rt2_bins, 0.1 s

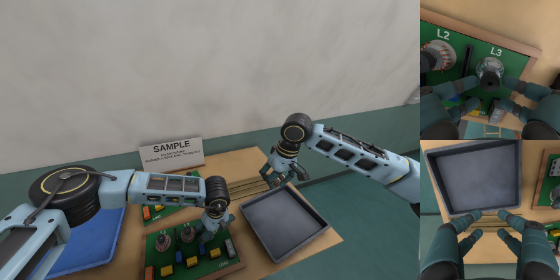R 415 -305 176, 0 0 -100, -9 100 0, 24, tips 19 -20 131, 19 20 131, -19 20 131, -19 -21 131. L 353 -74 38, 0 0 -100, 39 -92 0, 30, tips 19 23 109, 19 -23 110, -19 -23 109, -19 23 109. Base. Camera 140 -19 590, 80 -15 -58, -19 -98 0

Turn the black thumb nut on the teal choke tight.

0 128 128 128 128 128 128 199 128 128 128 128 128 128 128 128 128 128 128 128 131 126 128 128 127 174 186 128 128 128 128 128 128 128 128 128 128 128 128 128 128 128
